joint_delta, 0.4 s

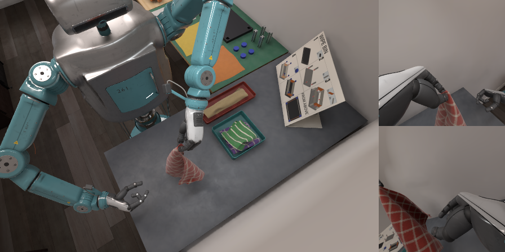R joints 74 55 -112 85 40 43 115, 491 -162 960, -15 98 -10, 99 15 0, 16, tips 15 25 124, 15 68 125, 6 43 74. L joints 154 20 -146 114 94 -7 94, 495 25 1174, -4 -54 -84, -99 14 -5, 0, tips 14 -44 123, 17 -53 125, 6 -45 63. Torso joints 333. Base. Camera 719 -42 1781, -40 19 -90, 52 86 -5

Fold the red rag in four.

R364472668568702364264496t501501501i500500501m500500500 Lt504481491i504522489m500501501 B500500500
